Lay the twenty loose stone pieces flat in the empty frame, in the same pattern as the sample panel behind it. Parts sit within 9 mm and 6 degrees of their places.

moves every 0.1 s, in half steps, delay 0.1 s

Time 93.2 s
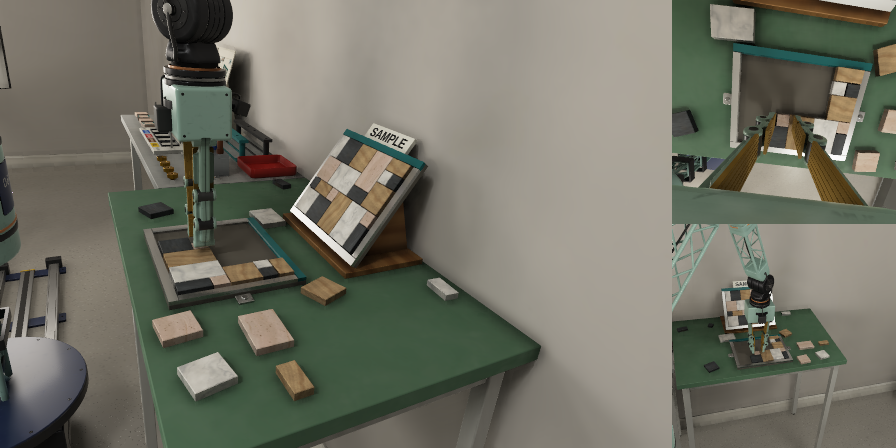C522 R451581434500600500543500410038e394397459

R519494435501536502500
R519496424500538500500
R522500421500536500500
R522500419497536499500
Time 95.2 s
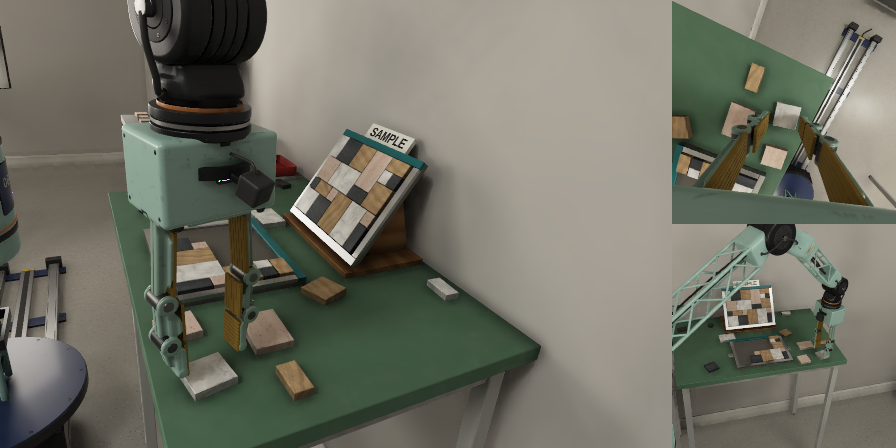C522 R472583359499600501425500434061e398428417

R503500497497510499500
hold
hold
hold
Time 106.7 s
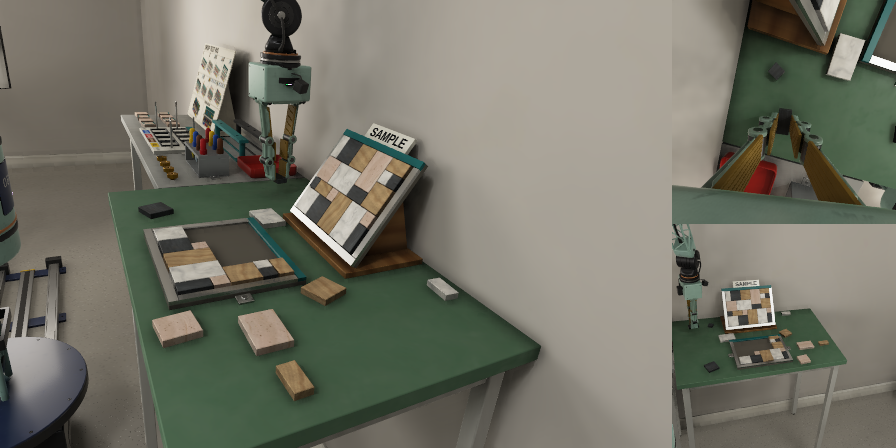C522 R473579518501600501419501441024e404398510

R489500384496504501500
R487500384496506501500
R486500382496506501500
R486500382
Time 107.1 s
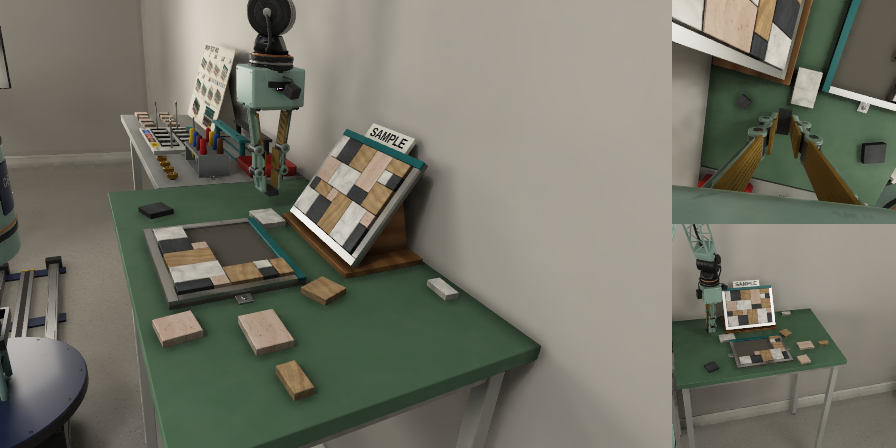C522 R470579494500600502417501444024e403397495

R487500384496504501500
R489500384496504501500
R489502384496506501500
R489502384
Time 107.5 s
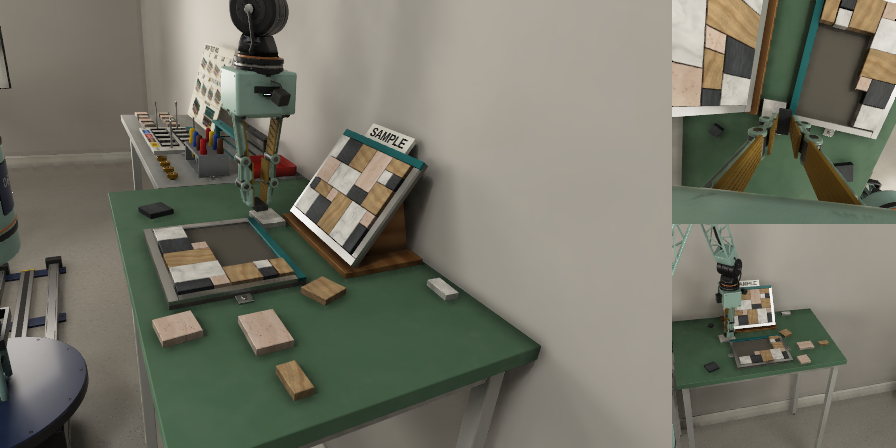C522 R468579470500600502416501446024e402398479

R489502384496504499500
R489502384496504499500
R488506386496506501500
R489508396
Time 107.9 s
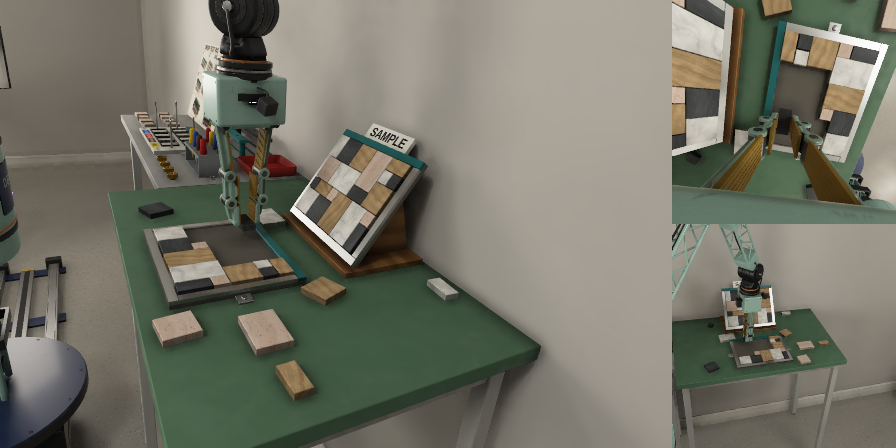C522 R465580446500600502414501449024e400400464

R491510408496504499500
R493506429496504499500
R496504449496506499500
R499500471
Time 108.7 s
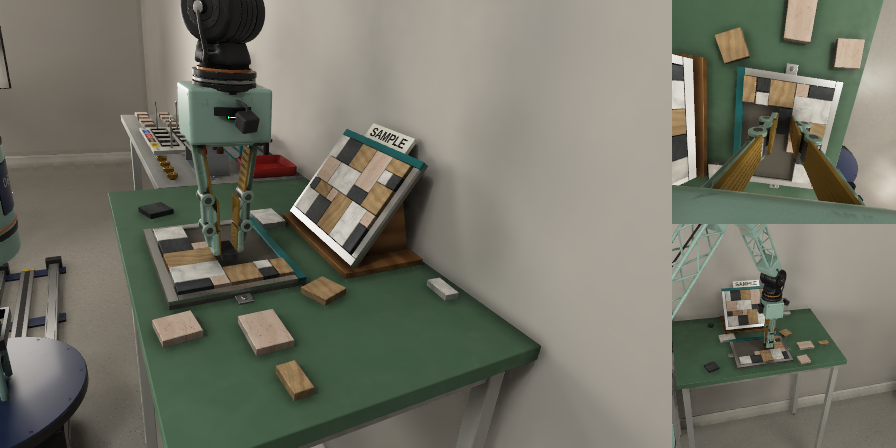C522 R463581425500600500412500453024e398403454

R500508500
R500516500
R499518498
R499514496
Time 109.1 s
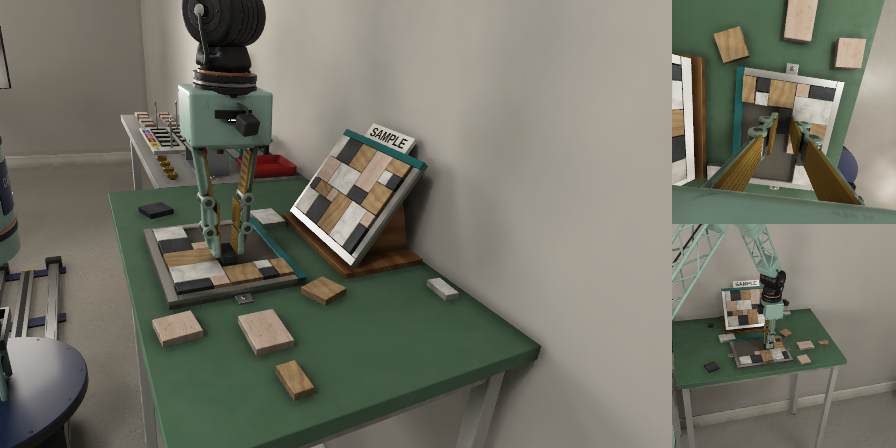C522 R463584425500600500412500453024e400404454

R499508496
R499504498500502500514
R499500498500500500510
R499500498500500500500
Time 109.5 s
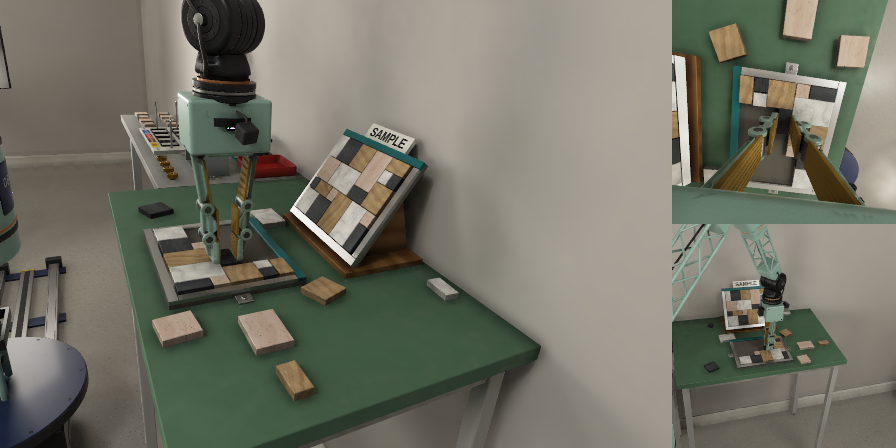C522 R463585424500600500411500454029e400405453

hold
hold
hold
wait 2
R500488500
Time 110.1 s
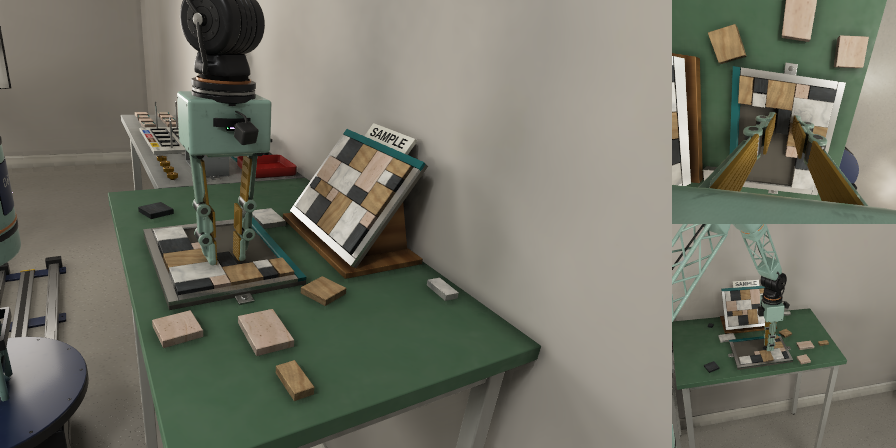C522 R463585424500600500412500453035e400405453

R503478497500500500526
R512476479
R522486457
R532494437
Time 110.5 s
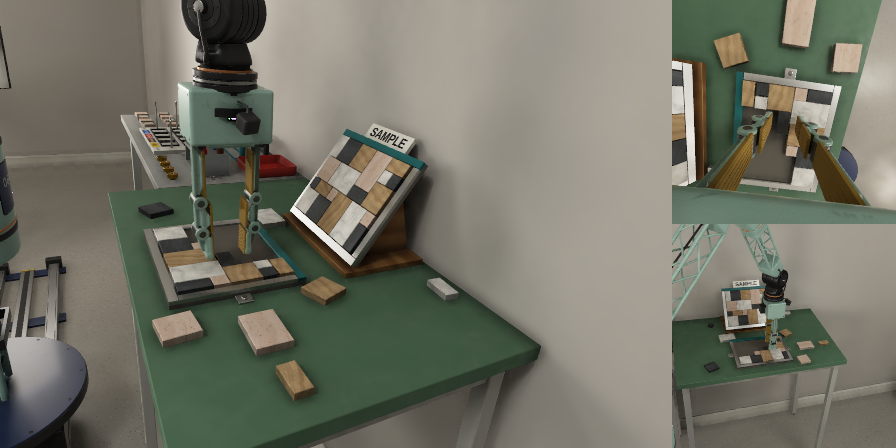C522 R465581420500600500412500453061e399404452

R537496427
R541500421
R541502421
R541506421
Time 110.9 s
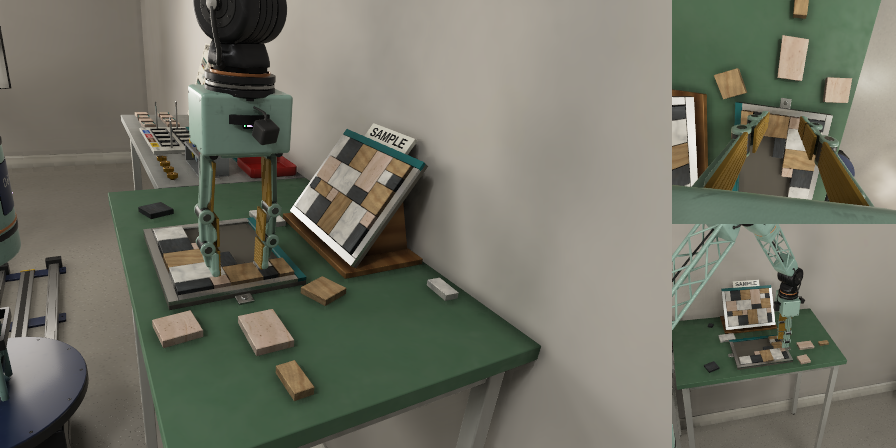C522 R474581405499600501412499453061e402412443

R541508421
R541512421
R538514424
R532510439
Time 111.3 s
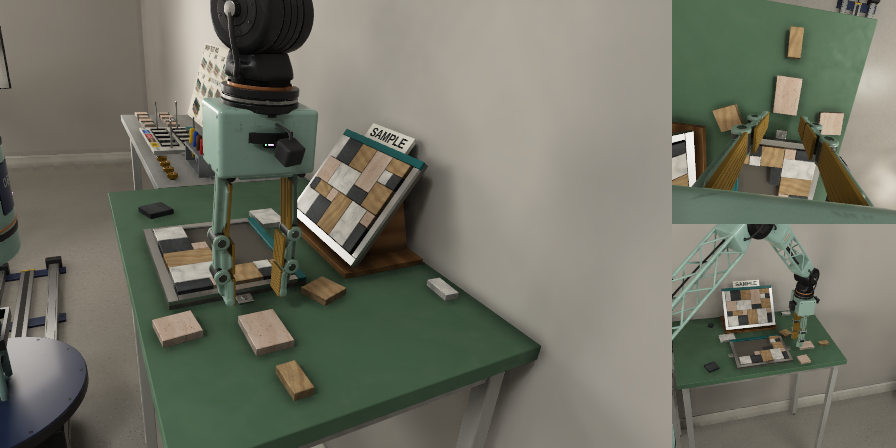C522 R482583389498600501412499453061e405423434

R525506454
R515502474
R508502487
hold
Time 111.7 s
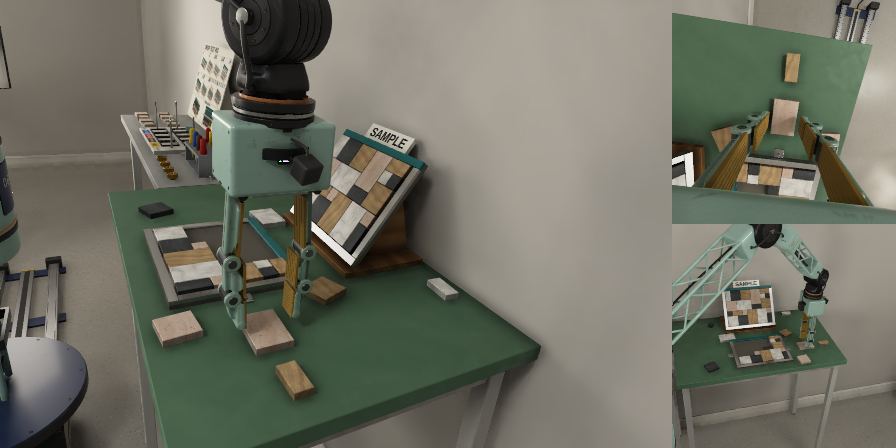C522 R486583382499600501412500453061e407427431

hold
hold
R500510500
R499520498
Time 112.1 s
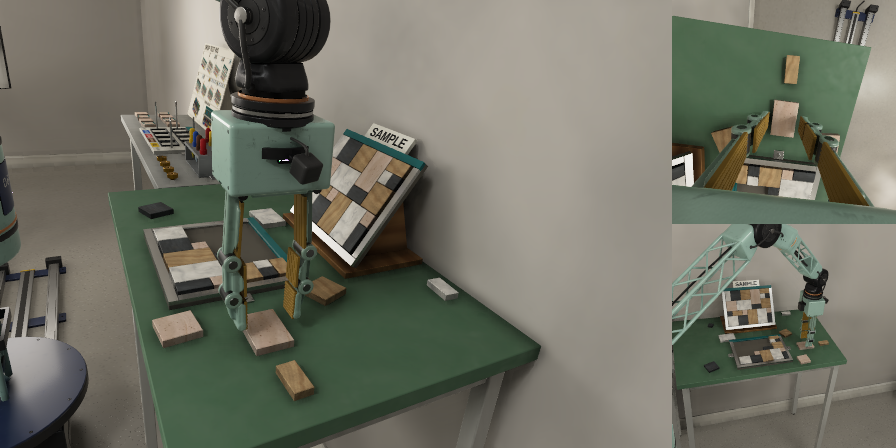C522 R486584382500600500412500453061e407427431

R499526498
R500520500
R500514500
hold
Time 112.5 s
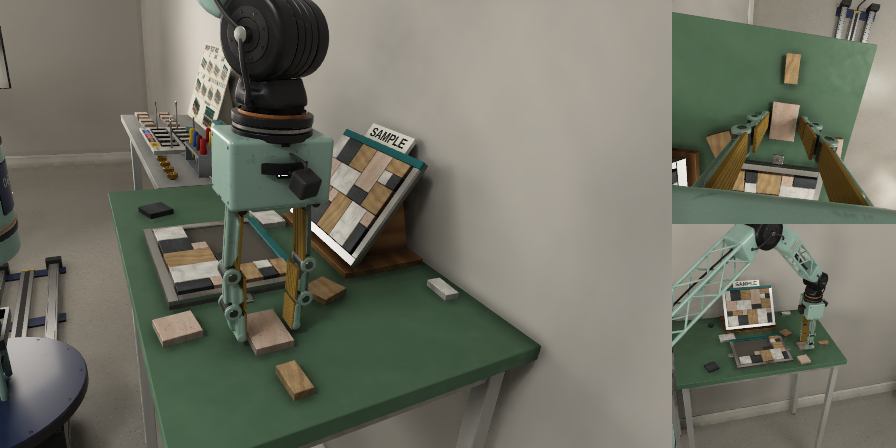C522 R486588381500600500412500453061e408429430

hold
R500500500500500500486
hold
hold
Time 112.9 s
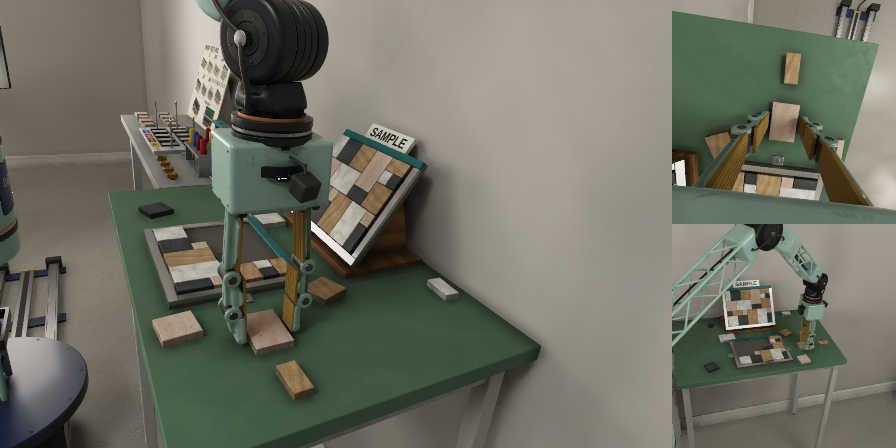C522 R486588381500600500412500453052e408430430

hold
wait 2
R500484500
R499468503500496500500
R497462516500484500500
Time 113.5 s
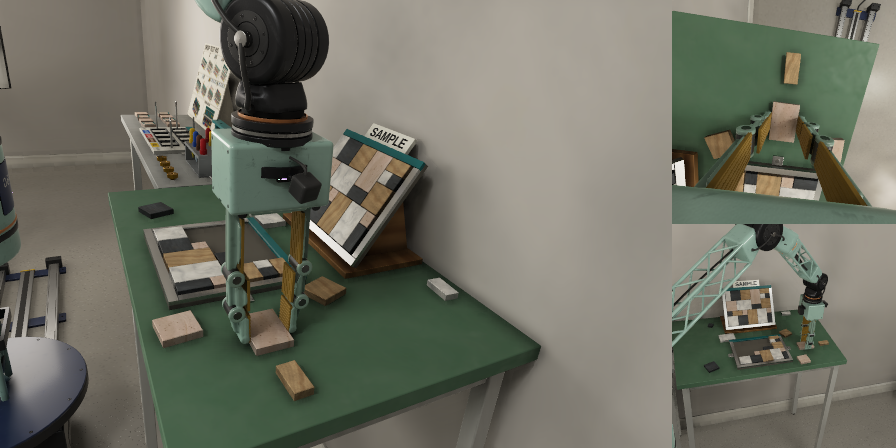C522 R486587381500600500412500453051e407428430

R495470529500472500500
R492476539500464500500
R490478539500462500500
R490488541501462502500
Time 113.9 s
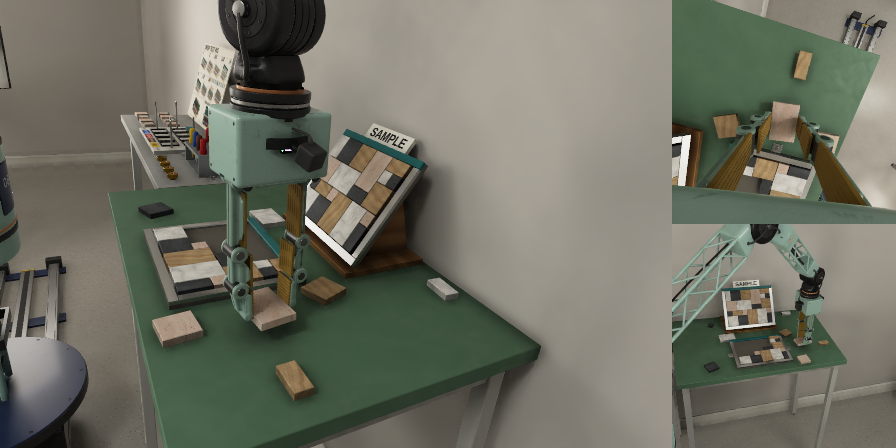C522 R484581388501600499423500436051e405421436

R491494543501462504500
R492498545503462501500
R492498545503464501500
R491498543502464499500
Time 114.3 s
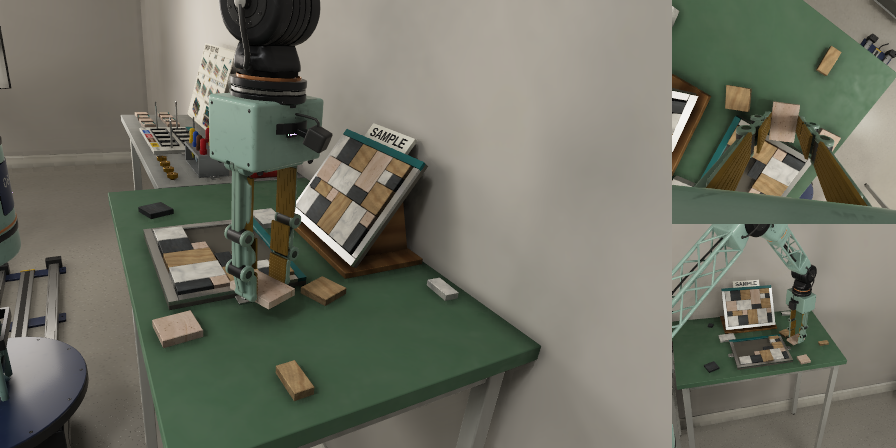C522 R482580396500600500444500417051e404417440

R489500544501462502500
R490498546501462502500
R492498545501464502500
R491500543503464501500
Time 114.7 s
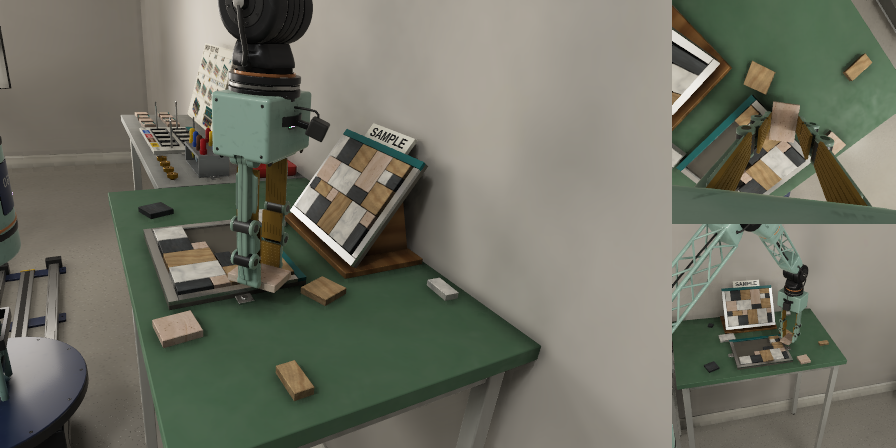C522 R480579406500600499468499405051e404413446

R491502543502462499500
R490502546502462499500
R490504546501464502500
R489504544501464502500
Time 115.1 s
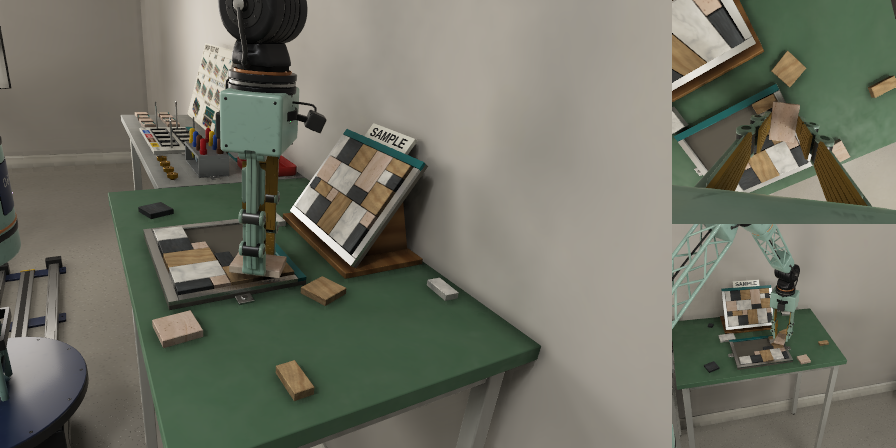C522 R478580415501600500495500400051e404410451

R492504545501462502500
R490502546503462501500
R491502543502462499500
R491504543503464501500
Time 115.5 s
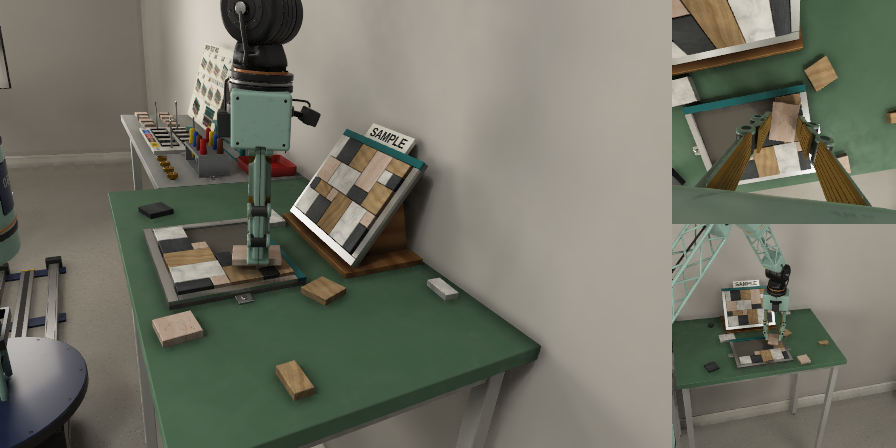C522 R476581424500600499522499403051e404408456

R490502541500464500500
R495500529501472502500
R497498516503480501500
hold
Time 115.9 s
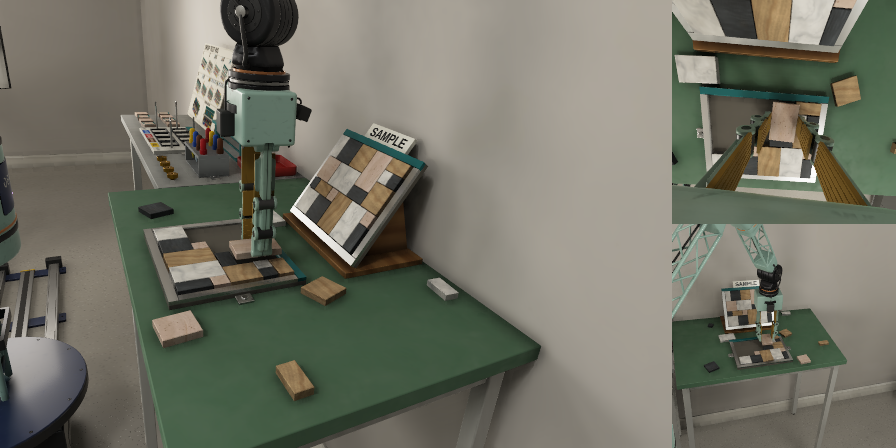C522 R475581431500600499544499410051e404406459

hold
hold
R500508500499500498500
R498514501
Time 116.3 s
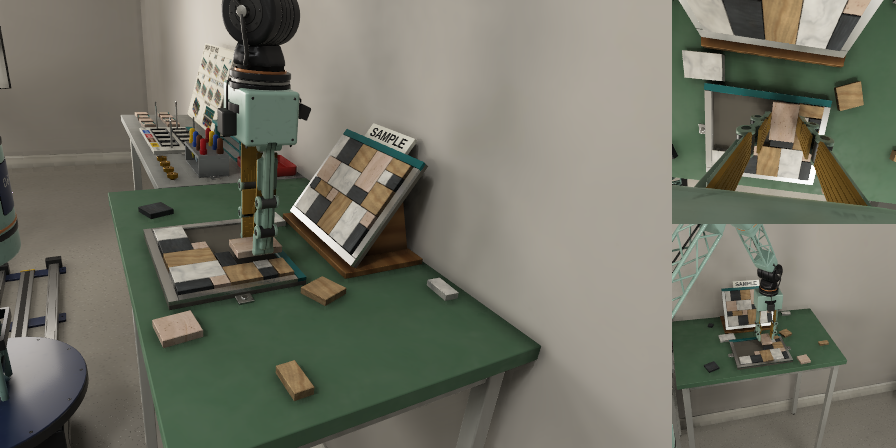C522 R475581432500600501546501411051e404407459

R500516500
R500512500
R501508497
R503504495
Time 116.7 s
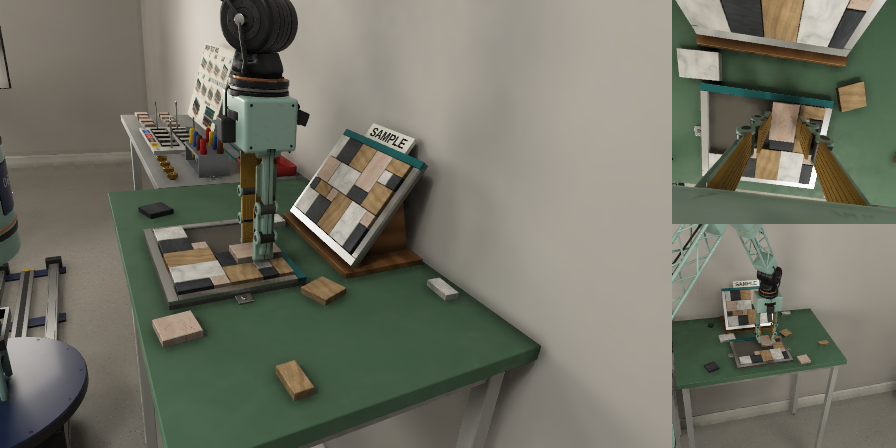C522 R475585432500600500547500411051e405408458

hold
R501500497
hold
hold
R499500498498500501515
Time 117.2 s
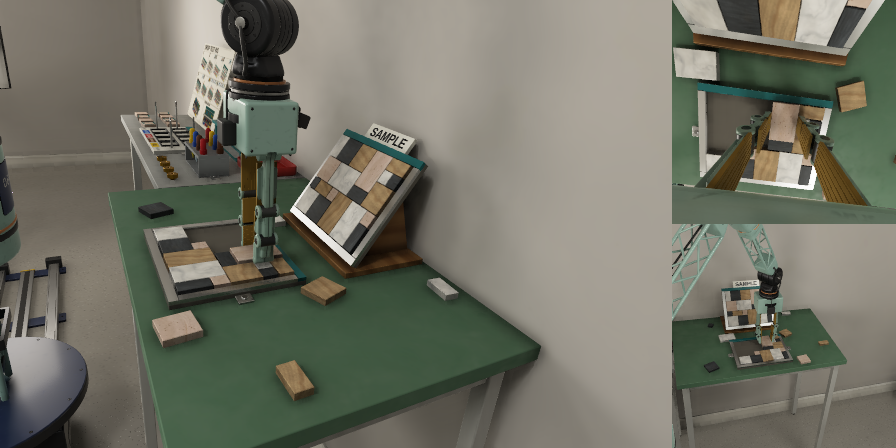C522 R475585431500600500546500411051e406409458

R499500498498500501510
R500500500500500500500
hold
hold
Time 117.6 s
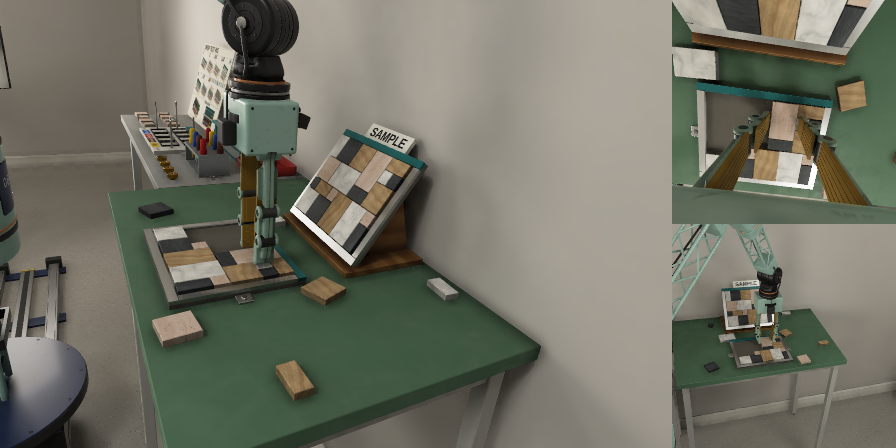C522 R475585431500600500546500411061e406409458

hold
hold
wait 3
R500488500
R501478496
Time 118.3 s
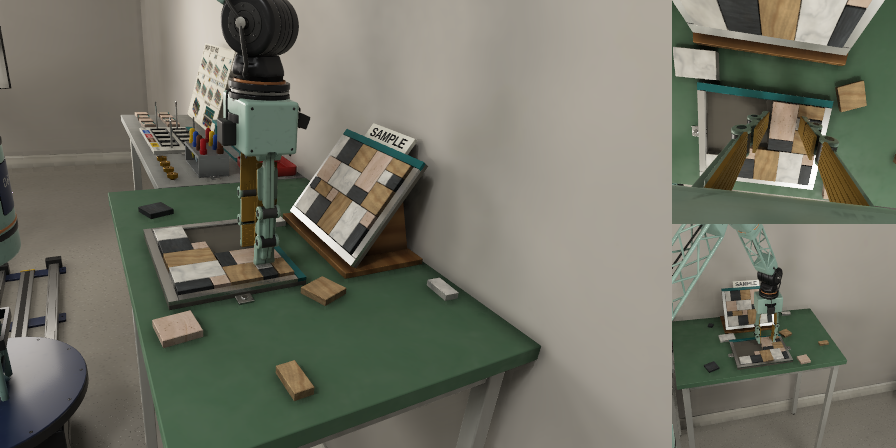C522 R475584431500600500546500411061e405408458

R507476477
R516486453500498500500
R524494425
R527498409
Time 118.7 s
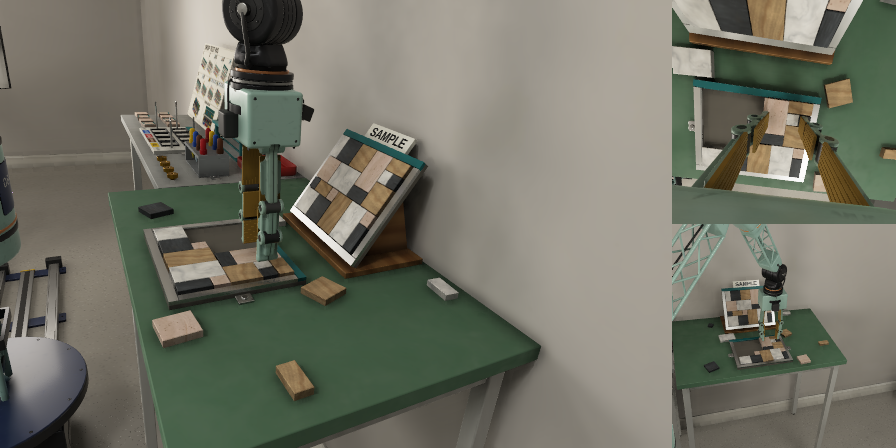C522 R478581422500600500547500412061e404409454

R531500401500498500500
R530500400
R530500400
R532502399
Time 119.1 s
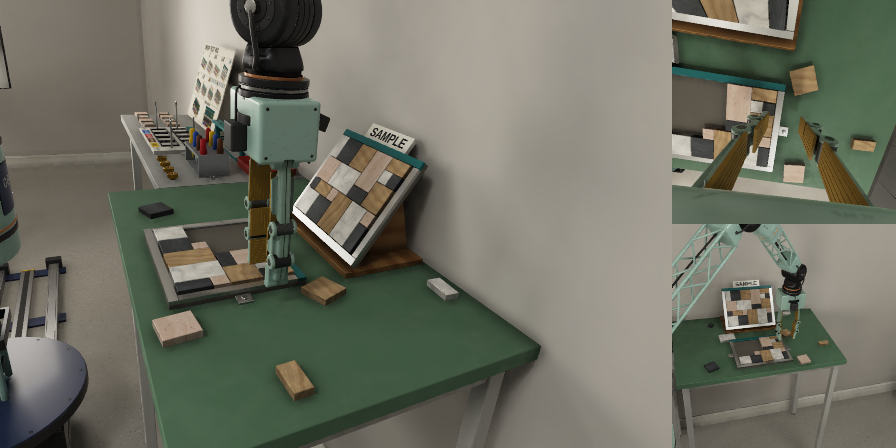C522 R484580402499600501548502412061e406418442

R532502399497498497500
R530504400
R530506400
R531512401
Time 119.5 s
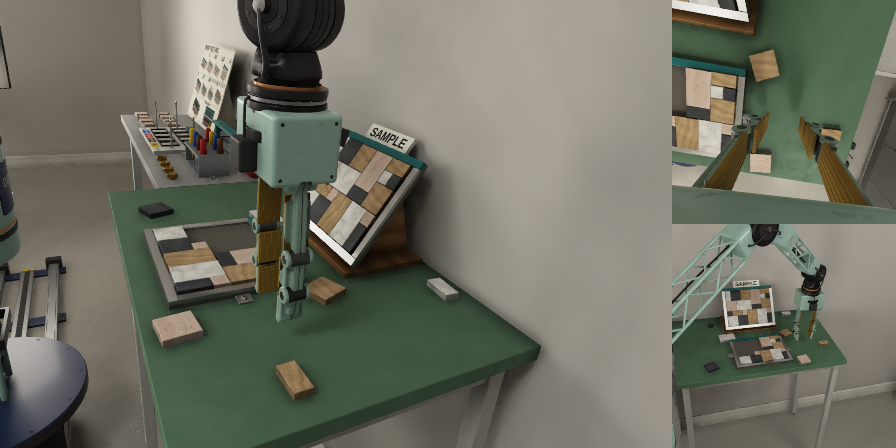C522 R491581381499600502549502413061e408429430

R530512406496498499500
R527512415
R522510432497498497500
R515508451
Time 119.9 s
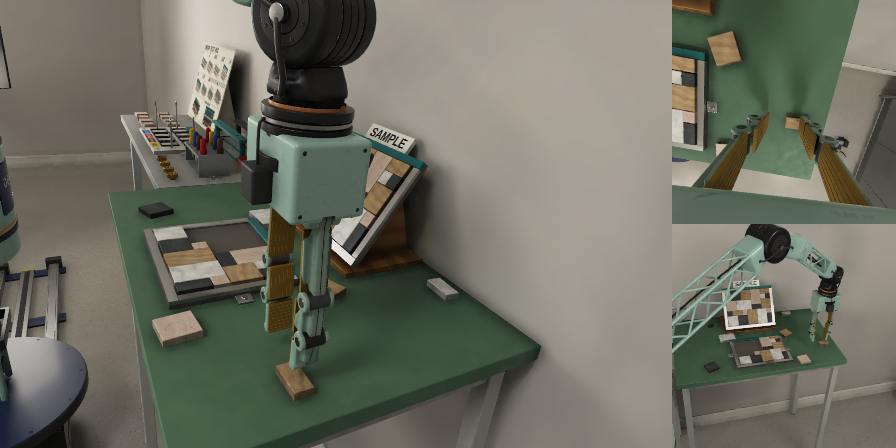C522 R496583363498600502550502413061e411443421

R510502472
R506500485
R503500495
hold
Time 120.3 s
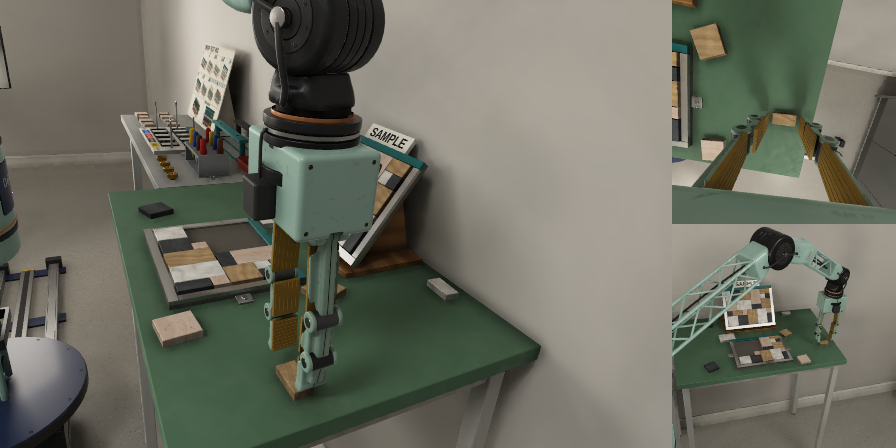C522 R497583359500600501550501414061e411446419

hold
hold
R500510500
R500520500498498501500
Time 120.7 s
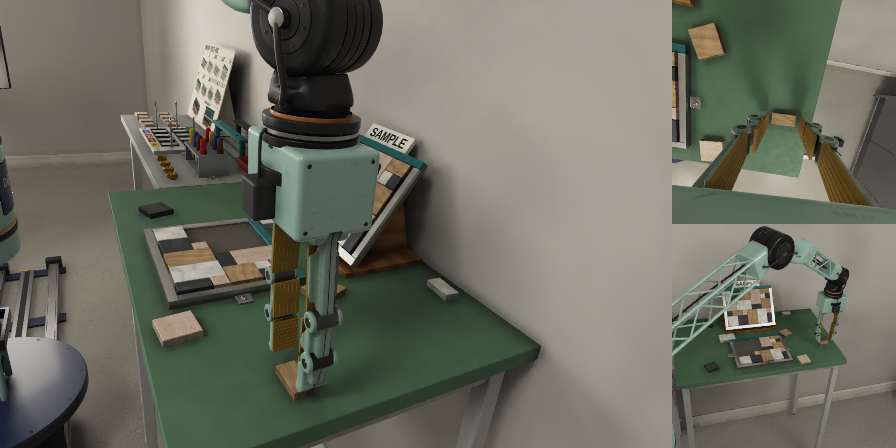C522 R497584359500600500550500413061e411446419

R499524498
R500520500
R500514500
R500508500
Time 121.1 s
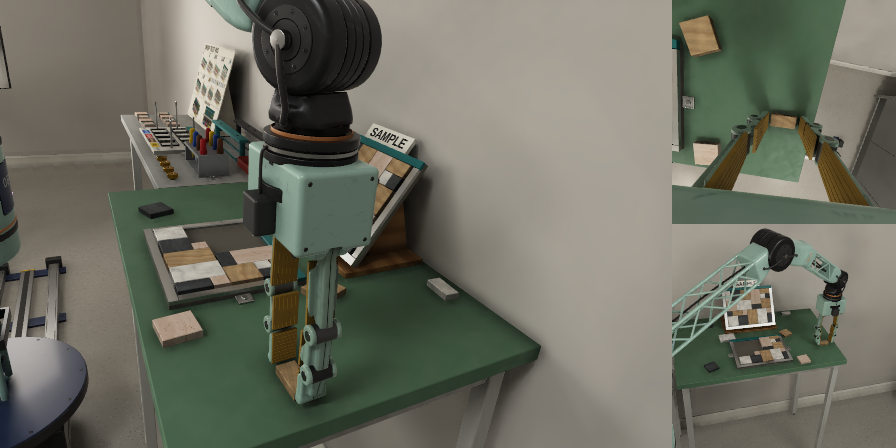C522 R497588359500600500551500414061e412448419

hold
R500498500500500500486
R500500500
hold
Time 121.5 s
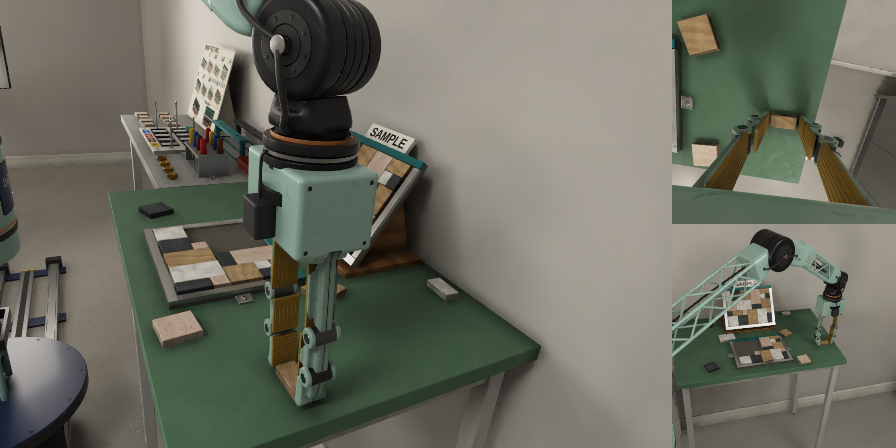C522 R497588359500600500551500414050e412448419

hold
hold
R500500500500500500496
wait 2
R500486500
R499470503
R489460516
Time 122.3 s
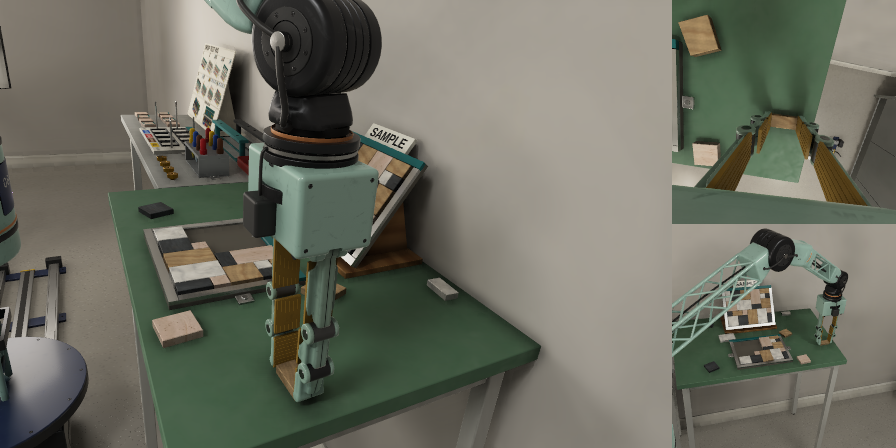C522 R497585359500600500551500414050e411446419

R478464537500502500500
R464472563
R451478581
R444490592
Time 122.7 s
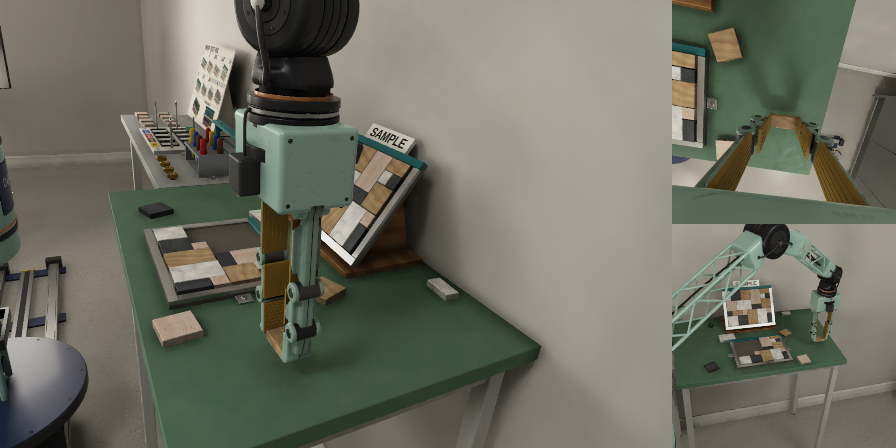C522 R490580371501600499550498413050e407431426

R443494597503502503500
R443498597
R443498595
R443500595
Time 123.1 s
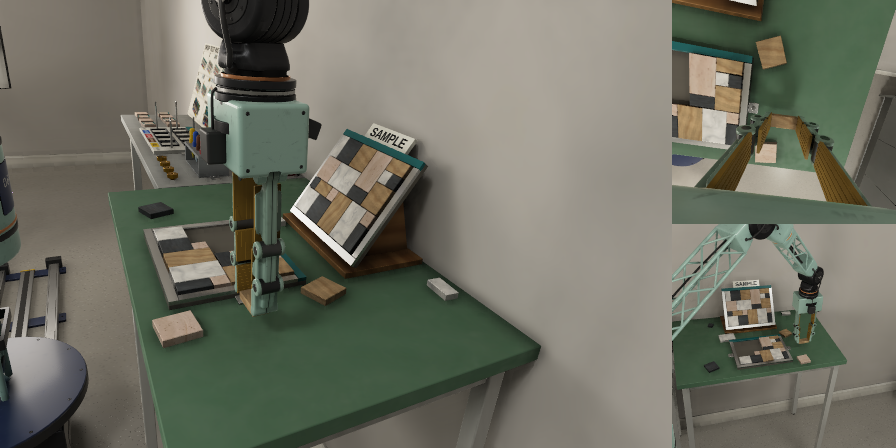C522 R478579390502600498549498413050e401416437

R443500595504502505500
R445500596
R445500596
R443500595
